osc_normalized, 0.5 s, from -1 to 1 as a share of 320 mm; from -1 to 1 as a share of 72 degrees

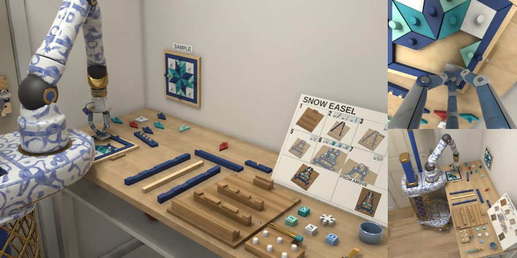R 386 175 41, 0 1 -100, 16 99 1, 7, tips 0 -10 147, 11 6 147, -11 6 147. Base. Camera -521 -1190 696, 67 64 -37, 69 -72 0

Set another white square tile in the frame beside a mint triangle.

[0.003, 0.003, -0.032, 0.000, 0.000, 0.000, 1.00, 0.000, 0.000, 0.000, 0.000, 0.000, 0.000, 0.000, 0.000, 0.000, 0.000, 0.000, 0.000]
